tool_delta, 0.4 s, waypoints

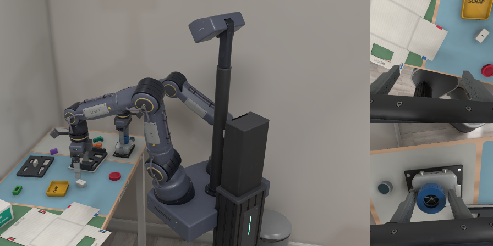R -275 1019 1824, 0 100 0, -19 0 -98, 57. L -368 876 1340, 0 100 0, 2 0 100, 110. Base. Camera 1089, 1 45 89, 100 -3 0

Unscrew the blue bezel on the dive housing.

R500499500500500515478 L500500500 B500500500
